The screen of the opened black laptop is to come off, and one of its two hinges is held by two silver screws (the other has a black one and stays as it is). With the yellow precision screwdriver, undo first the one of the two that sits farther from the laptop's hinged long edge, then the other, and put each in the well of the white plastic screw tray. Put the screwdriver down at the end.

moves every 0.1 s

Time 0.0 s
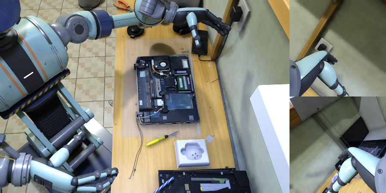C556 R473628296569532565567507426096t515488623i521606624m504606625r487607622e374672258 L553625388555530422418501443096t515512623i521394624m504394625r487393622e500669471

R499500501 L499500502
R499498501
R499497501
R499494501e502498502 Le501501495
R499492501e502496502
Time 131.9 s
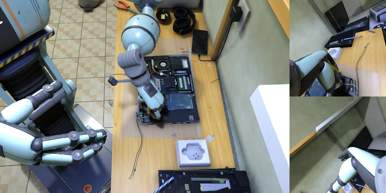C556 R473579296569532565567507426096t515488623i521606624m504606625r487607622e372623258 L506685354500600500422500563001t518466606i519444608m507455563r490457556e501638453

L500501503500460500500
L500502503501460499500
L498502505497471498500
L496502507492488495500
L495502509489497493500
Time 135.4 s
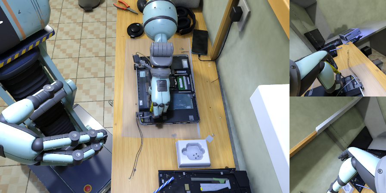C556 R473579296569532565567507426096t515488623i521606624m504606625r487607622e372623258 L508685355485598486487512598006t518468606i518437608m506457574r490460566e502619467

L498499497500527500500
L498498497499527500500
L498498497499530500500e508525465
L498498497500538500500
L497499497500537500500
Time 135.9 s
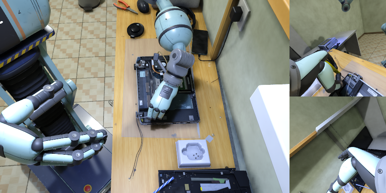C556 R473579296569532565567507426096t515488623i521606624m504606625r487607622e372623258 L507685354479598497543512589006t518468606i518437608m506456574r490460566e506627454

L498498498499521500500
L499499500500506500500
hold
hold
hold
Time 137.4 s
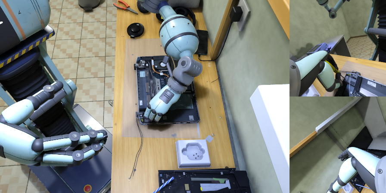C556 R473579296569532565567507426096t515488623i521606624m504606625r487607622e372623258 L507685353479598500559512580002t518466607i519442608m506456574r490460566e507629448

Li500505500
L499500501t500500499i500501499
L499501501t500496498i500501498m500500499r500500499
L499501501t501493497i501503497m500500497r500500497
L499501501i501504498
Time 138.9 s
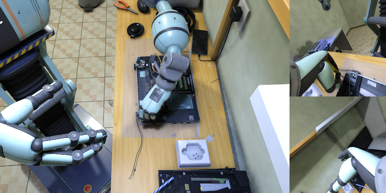C556 R473579296569532565567507426096t515488623i521606624m504606625r487607622e372623258 L504685353499600500556500583001t518466606i519445608m506456566r490459557e507626453

L500502501501464499500
L501502502500460500500m500499498r500498499
L501502502500460500500
L500502502500460499500
L500502502500460499500
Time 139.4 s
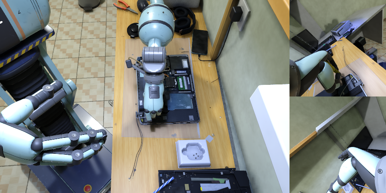C556 R473579296569532565567507426096t515488623i521606624m504606625r487607622e372623258 L505685353500600501489499599001t518466606i519445608m506455563r490456555e504625460

L501502503499459500500
L501502503499459500500
L501502503500459499500
L501501503501460499500
L500501503501460499500
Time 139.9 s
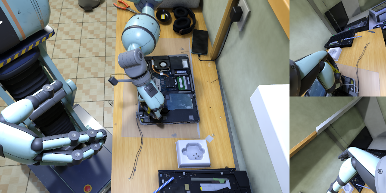C556 R473579296569532565567507426096t515488623i521606624m504606625r487607622e372623258 L506685354499600500423499564001t518466606i519445608m506455562r490456555e501638453

L500501503500459499500
L500501503500459499500
L498502505497470498500
L496502507492486495500
L495502509489497493500
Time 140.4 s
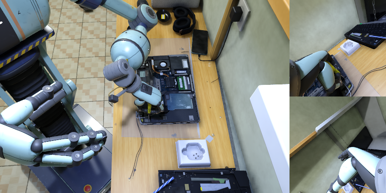C556 R473579295569531565567507426096t515488623i521606624m504606625r487607622e372623258 L505685355503600494401503512001t518466606i519445608m506455562r490456555e495650443

L495502510488500493500
L497502508491500495500t500498499i501503499
Lt499500500i500501500
Lt500501500i500499500
Lt500501500
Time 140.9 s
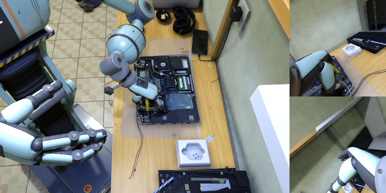C556 R473579296569532565567507426096t515488623i521606624m504606625r487607622e372623258 L504685357509598482401512511002t518466606i519444608m506455562r490456555e493650451

Lt500502500i500498500
Lt500502500i500498500
Lt500504500i500497500
hold
L499500500t500501500
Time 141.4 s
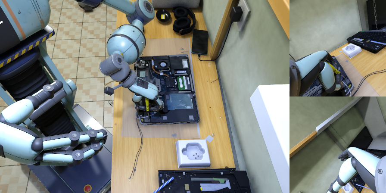C556 R473579296569532565567507426096t515488623i521606624m504606625r487607622e372623258 L504685357510598482401512511007t518471606i519441608m506455562r490456555e493650451

L499498500t500499500
L499497501t500497500i499500500
Lt500498500
Li500498500m500501503r500501503
Li500497500m500501507r500501505
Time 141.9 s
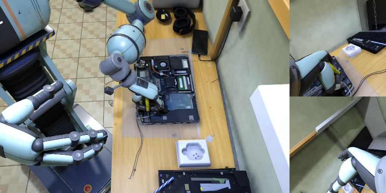C556 R473579296569532565567507426096t515488623i521606624m504606625r487607622e372623258 L504685357509598482401512511006t518469606i518440608m506455563r490457556e493650451

Lm500502507r500501505
L499499501m500501507r500501505
L499498502499499499500m500500505r500501505
L500498502499510499500m500499504r500501504
L503499501500529500500m500500502r500501503
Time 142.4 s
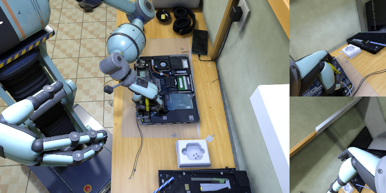C556 R473579296569532565567507426096t515488623i521606624m504606625r487607622e372623258 L505684357509598481402513517006t518469606i518437608m506457573r490459564e494648453

L504499501500540501500m500500501r500501502e509461536
L504499501500543501500m500500501e508460531
L503500500499542500500
L503499498499537500500
L502499498499532501500
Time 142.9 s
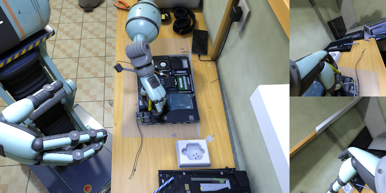C556 R473579296569532565567507426096t515488623i521606624m504606625r487607622e372623258 L506685357493598481440512579006t518469606i518437608m506457574r490460566e498626469

L502498499499529501500
L502498499499527500500
L501499499499525500500
L500499498500524500500
L499499497500525500500
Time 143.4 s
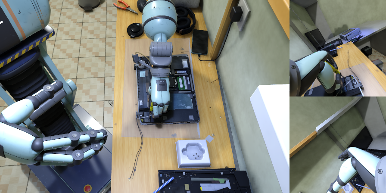C556 R473579296569532565567507426096t515488623i521606624m504606625r487607622e372623258 L508685355484598486486512598006t518469606i518437608m506457574r490460566e502619467

L498499497500527500500
L499498497499527500500
L498498497499530500500e508524466
L498498497500537500500
L497498497500538500500
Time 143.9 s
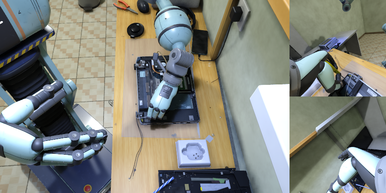C556 R473579296569532565567507426096t515488623i521606624m504606625r487607622e372623258 L507685354479598496542512590006t518469606i518437608m506457574r490460566e506626455

L498498497500523500500
L499499500500507500500
hold
hold
hold
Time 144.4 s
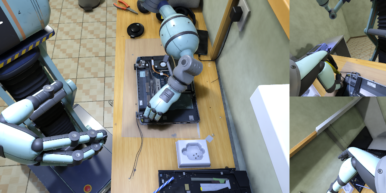C556 R473579296569532565567507426096t515488623i521606624m504606625r487607622e372623258 L507684353478598500559513580006t518469606i518437608m506457574r490460566e507629448

L499500500
hold
hold
L499501501
hold
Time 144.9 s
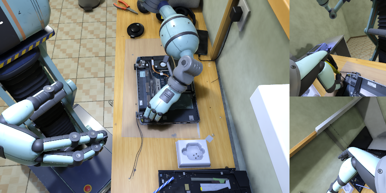C556 R473579296569532565567507426096t515488623i521606624m504606625r487607622e372623258 L507685353478598501559513580006t518469606i518437608m506457574r490460566e507629448

L498501502t500497500i500503500
Lt499495500i500505500
Li500505500
Lt500502500i501505500
Li501505500
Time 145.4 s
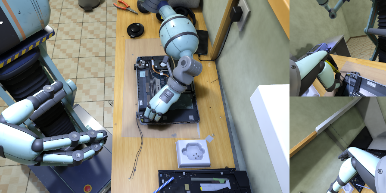C556 R473579296569532565567507426096t515488623i521606624m504606625r487607622e372623258 L507685353478598501559512580001t517466607i518442608m506457574r490460566e507629448

Lt500502500i500501500
L499500500t500497499i500501499m500500499
L499501500t500494497i500502497m500500497r500500497
L499501501t501494497i501505496
L499501502i501505497m500500497r500500497
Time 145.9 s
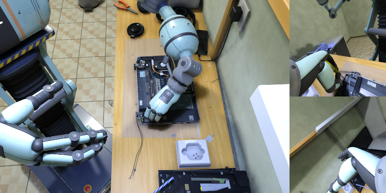C556 R473579296569532565567507426096t515488623i521606624m504606625r487607622e372623258 L507685353478598501559513580000t518466605i519444607m506456572r490459564e507629448

L499501501t500495498i501506497m500500497r500500497
L499501501m500500497
Lm500500497r500500497
Lm500500497r500499497
L497501501500500497500
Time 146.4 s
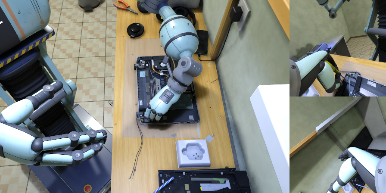C556 R473579296569532565567507426096t515488623i521606624m504606625r487607622e372623258 L507686353478598500559513580000t518465606i519444607m506456568r490459560e507629448

L493501502500500492500m500500497r500499497
L490501502500500487500
L490501502500499486500m500500497r500499498
L491502502501493488500
L495502501501478493500
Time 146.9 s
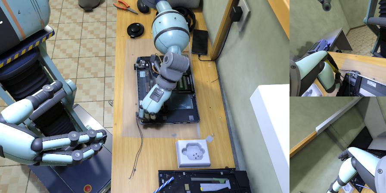C556 R473579296569532565567507426096t515488623i521606624m504606625r487607622e372623258 L504685353499600500557500582000t517465606i519444607m506456564r490458556e507626452

L499502502500465498500i501506498m500499498r500499499
L501502502500460500500
L501502502500460500500
L501502502500460500500
L501502503500460500500
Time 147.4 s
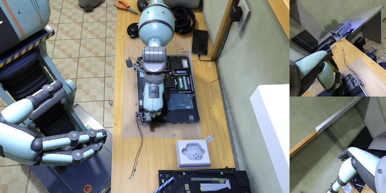C556 R473579296569532565567507426096t515488623i521606624m504606625r487607622e372623258 L505685353500600500497500600001t517465606i519444608m506455562r490457555e504625460

L500502503500460499500
L500502503500459499500
L501502503500459500500
L501502503500459500500
L500502503501459499500
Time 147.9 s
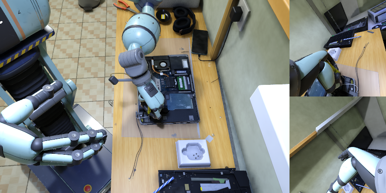C556 R473579296569532565567507426096t515488623i521606624m504606625r487607622e372623258 L506685354499600500424500565001t518465605i519444608m506455562r490457555e500638454

L500501503501460499500
L500501503501460499500
L498502505498468498500
L496502508492484496500
L495502509489496494500
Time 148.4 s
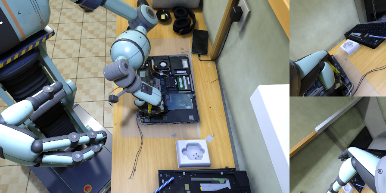C556 R473579295569531565567507426096t515488623i521606624m504606625r487607622e372623258 L505685355502600494401503512001t518465606i519444608m506455562r490457555e495651443

L495502510488500493500
L496502508491500494500t500498499i501503498
Lt499500500i500501500
L499501502499500499500t500501500i500499500
hold
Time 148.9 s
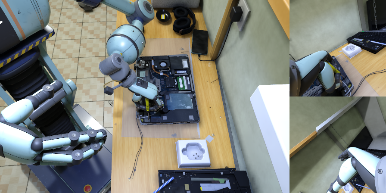C556 R473579296569532565567507426096t515488623i521606624m504606625r487607622e372623258 L504685357510598481401512511001t518466606i519444608m506455562r490457555e493650451

Lt500502500i500498500
hold
Lt500504501i500497500
Lt500503500
L499500500t500501500
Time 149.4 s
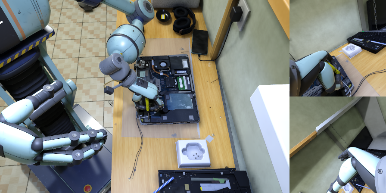C556 R473579296569532565567507426096t515488623i521606624m504606625r487607622e372623258 L504685358510598481401512511007t518470606i519441608m506455562r490457555e493650451

L499498500
L499497501t500498500i499500500
hold
Li500498500m500501503r500501503
Li500498500m500502507r500501505
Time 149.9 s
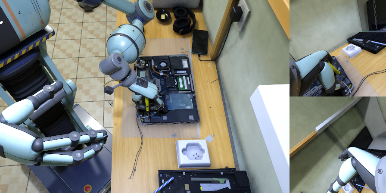C556 R473579296569532565567507426096t515488623i521606624m504606625r487607622e372623258 L504685357510598482401512511006t518468606i518440608m506455563r490457556e493650451

Lm500501509r500501505
L499499501m500501507r500501505
L500498500500499500500m500499505r500501505
L501498500500508500500r500501504
L503499500500527500500r500501503
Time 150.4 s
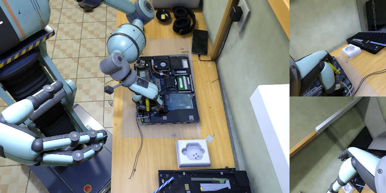C556 R473579296569532565567507426096t515488623i521606624m504606625r487607622e372623258 L505684357509598481402512516006t518468606i518438608m506457573r490459564e494648452

L504500501500540500500m500500501r500501502e508463537
L504499501500543500500e508461532
L503499500499542500500
L503499499499537501500
L502499499499533501500
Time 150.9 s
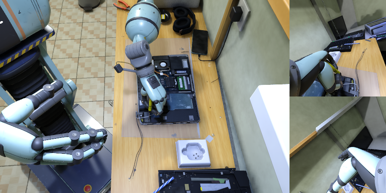C556 R473579296569532565567507426096t515488623i521606624m504606625r487607622e372623258 L507685356494598481439511579006t518468606i518438608m506457574r490460566e498627469

L502499498499530500500
L501498499499527500500
L500498499499525500500
L500499498500524500500
L500499497500525500500
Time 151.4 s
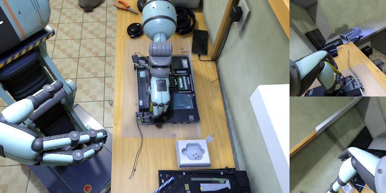C556 R473579296569532565567507426096t515488623i521606624m504606625r487607622e372623258 L508684355485598486485512598006t518468606i518438608m506457574r490460566e502620467

L499499497500526501500
L498499498500527501500
L498498498499530500500
L498498496499536500500
L497498496500538500500
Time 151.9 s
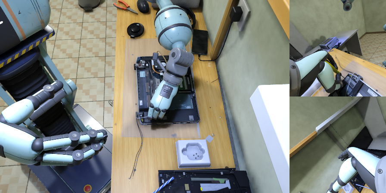C556 R473579296569532565567507426096t515488623i521606624m504606625r487607622e372623258 L508684354479598496540512591006t518468606i518438608m506457574r490460566e506626455

L498498497500525500500
hold
hold
hold
hold
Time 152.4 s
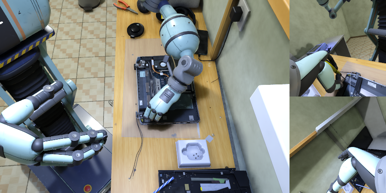C556 R473579296569532565567507426096t515488623i521606624m504606625r487607622e372623258 L507684353479598501559512580006t518468606i518438608m506457574r490460566e508628448

hold
hold
L499500501
L499501501
hold
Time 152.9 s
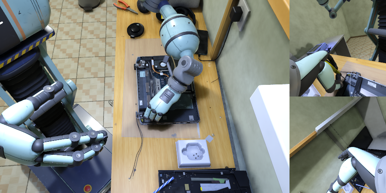C556 R473579296569532565567507426096t515488623i521606624m504606625r487607622e372623258 L507685353479598501559512580006t518468606i518438608m506457574r490460566e508628448

L498501501t500498501i500503500
Lt500495501i501505500
L499500501t500495500i501505500
Lt500501500i501506500
Li500506499
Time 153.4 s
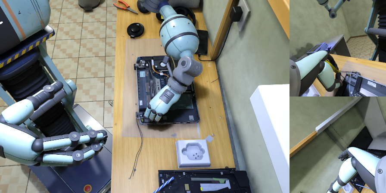C556 R473579296569532565567507426096t515488623i521606624m504606625r487607622e372623258 L507685353479598501559512580001t518466607i519443609m506457574r490460566e508628448

Lt500500499i500502499
L499500501t500495497i500502497m500500498r500500498
L499501501t501492496i501503497m500500497r500500497
L499501501m500500497
L499501501i501506498m500500497r500500497
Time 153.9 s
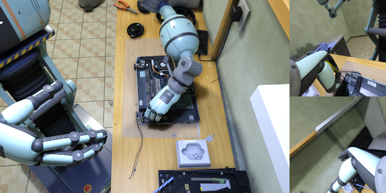C556 R473579296569532565567507426096t515488623i521606624m504606625r487607622e372623258 L507685353479598501559512580000t518465606i519444607m507456571r490460563e508628448

L498501501t500494498m500500497r500500497
L498501501m500500497
L497501501500500498500i501506497m500500497r500500497
L494501502499500493500
L491501503499500488500m500500497r500499497
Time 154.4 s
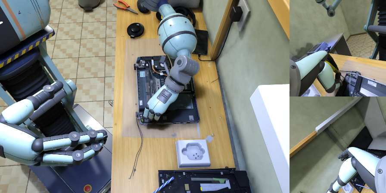C556 R473579296569532565567507426096t515488623i521606624m504606625r487607622e372623258 L506685353486599500559509580000t518466606i519444608m507456567r490460559e507628449

L489501502500500486500
L490502501501495487500
L495502502501480493500m500499497r500499499
L500502502500466498500
L501502502500461499500
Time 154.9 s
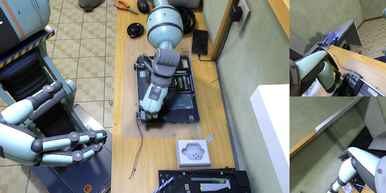C556 R473579296569532565567507426096t515488623i521606624m504606625r487607622e372623258 L505685353500600500529500596001t517466606i519444608m507455563r490458557e506624456

L501502503500460500500r500499499
L500502502500459500500
L501502502500459500500
L501502502500459499500
L500502503500460499500
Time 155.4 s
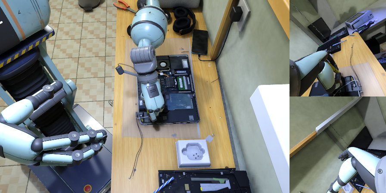C556 R473579296569532565567507426096t515488623i521606624m504606625r487607622e372623258 L505685353500600500456500590001t517466606i519444608m507455563r490457556e503628460

L500502502500460499500
L501502503500459499500
L501501503500459499500
L501501503500459500500
L500501503500460500500
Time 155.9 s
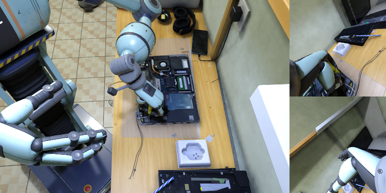C556 R473579296569532565567507426096t515488623i521606624m504606625r487607622e372623258 L506685354499600500406499534001t518466606i519445608m507455563r490457556e499644447

L498501504498467498500
L496502506493483495500
L495502508490495493500
L495502510488499493500
L497502508490500495500t501497499i501503498
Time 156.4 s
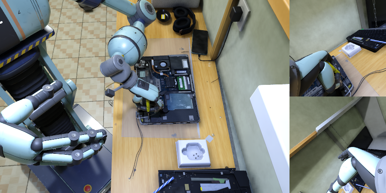C556 R473579296569532565567507426096t515488623i521606624m504606625r487607622e372623258 L505685357508598484401510511001t518466606i519444608m507455563r490457556e495650448

L498501505495500497500t500499500i500501500
Lt500501500i500499500
hold
Lt500502500i500499500
Li500498500
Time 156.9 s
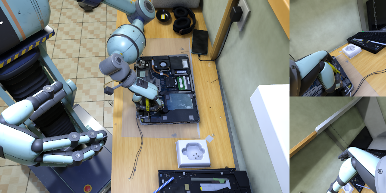C556 R473579296569532565567507426096t515488623i521606624m504606625r487607622e372623258 L504685357510598482401512511003t518467606i519443608m507455563r490457556e494649451

Lt499504500i499496500
Lt499504500
Lt500502500i500498500
L499498500t500499500
L499497501t500497500
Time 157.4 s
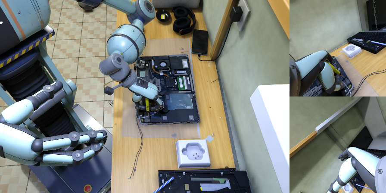C556 R473579296569532565567507426096t515488623i521606624m504606625r487607622e372623258 L504685357510598482401512511008t517470606i518440608m507455563r490457556e494649451

hold
Li499498500m500501504r500501504
Lm500502507r500501505
Lm500501509r500501505
L499499501r500501505
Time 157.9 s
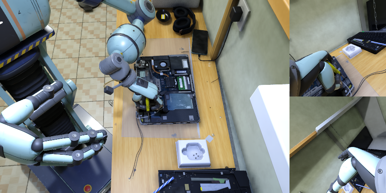C556 R473579296569532565567507426096t515488623i521606624m504606625r487607622e372623258 L505685357510598482401512511006t517468606i518438608m507457570r490458561e494649451

L499498501500499500500m500499504r500501505
L500498500500507500500r500501504
L502499500500525500500m500500502
L504500501500539500500e507464537
L504500501500544501500e507461534
